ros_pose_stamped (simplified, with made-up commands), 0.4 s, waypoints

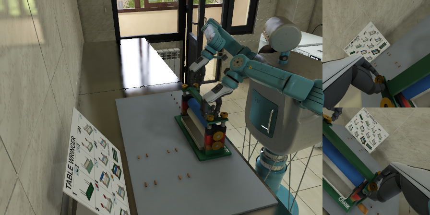R 451 -153 214, 0 0 -100, 99 10 0, 15, tips 16 25 125, 16 68 126, 7 43 74. L 512 146 215, 0 0 -100, -100 -10 0, 15, tips 15 -26 125, 15 -67 126, 7 -43 74. Base. Camera 889 865 713, -21 -84 -50, -97 25 -2
right_pose: {position: {x: 0.4510, y: -0.1528, z: 0.2135}, orientation: {x: 0.669, y: 0.743, z: 0.000, w: 0.001}}
right_gripper: {position: 0.0152}
right_thumb: {thumb_x: 0.0155, thumb_y: 0.0253, thumb_z: 0.1249}
right_index: {index_x: 0.0155, index_y: 0.0676, index_z: 0.1260}
right_middle: {middle_x: 0.0067, middle_y: 0.0433, middle_z: 0.0738}
left_pose: {position: {x: 0.5122, y: 0.1464, z: 0.2145}, orientation: {x: -0.741, y: 0.672, z: 0.000, w: 0.001}}
left_gripper: {position: 0.0145}
left_thumb: {thumb_x: 0.0148, thumb_y: -0.0255, thumb_z: 0.1250}
left_index: {index_x: 0.0147, index_y: -0.0672, index_z: 0.1255}
left_middle: {middle_x: 0.0067, middle_y: -0.0430, middle_z: 0.0739}
base: {forward: 0.0000, left: 0.0000, turn_left: 0.000}

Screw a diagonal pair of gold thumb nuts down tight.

right_pose: {position: {x: 0.4514, y: -0.1519, z: 0.2129}, orientation: {x: 0.819, y: 0.574, z: -0.001, w: -0.004}}
right_gripper: {position: 0.0000}
right_thumb: {thumb_x: 0.0165, thumb_y: 0.0435, thumb_z: 0.1193}
right_index: {index_x: 0.0174, index_y: 0.0503, index_z: 0.1204}
right_middle: {middle_x: 0.0067, middle_y: 0.0434, middle_z: 0.0711}
left_pose: {position: {x: 0.5119, y: 0.1465, z: 0.2134}, orientation: {x: -0.572, y: 0.820, z: 0.003, w: -0.003}}
left_gripper: {position: 0.0000}
left_thumb: {thumb_x: 0.0150, thumb_y: -0.0336, thumb_z: 0.1230}
left_index: {index_x: 0.0156, index_y: -0.0607, index_z: 0.1242}
left_middle: {middle_x: 0.0062, middle_y: -0.0436, middle_z: 0.0735}
